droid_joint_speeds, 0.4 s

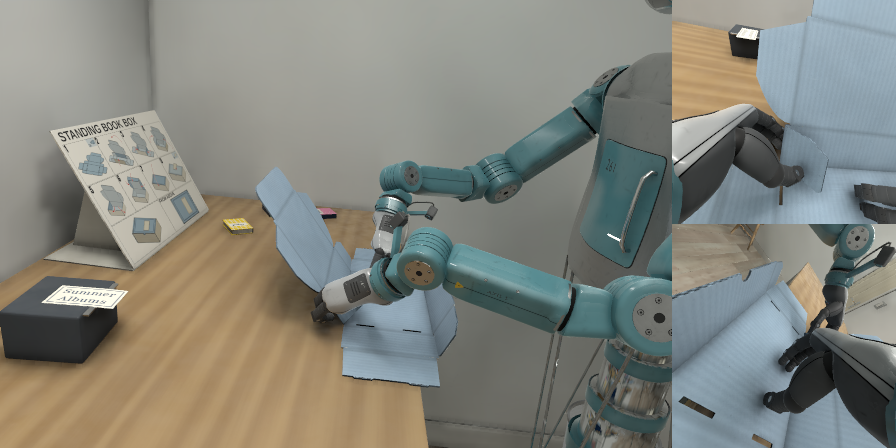R joints 45 13 -42 73 57 -65 -55, 531 -41 18, 18 -1 -98, 14 99 1, 47, tips 15 16 124, 21 78 125, 4 77 126. L joints 34 12 -20 76 38 -57 50, 592 104 35, 2 -73 -68, -92 -27 27, 40, tips 15 -19 124, 21 -75 125, 4 -74 125. Torso joints 364. Base. Camera 601 870 439, 2 -95 -32, -100 -5 8

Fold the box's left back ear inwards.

[0.00, 0.00, 0.00, 0.00, 0.00, 0.00, 0.00, 0.49, 0.000, 0.000, 0.000, 0.000, 0.000, 0.000, 0.000, 0.000, 0.000, -0.10, 0.00, 0.00, 0.12, -0.07, 0.12, 0.00, 0.65, 0.000, -0.008, 0.000, 0.000, -0.005, 0.000, 0.000, 0.002, 0.000, 0.000, 0.000, 0.000, 0.000]
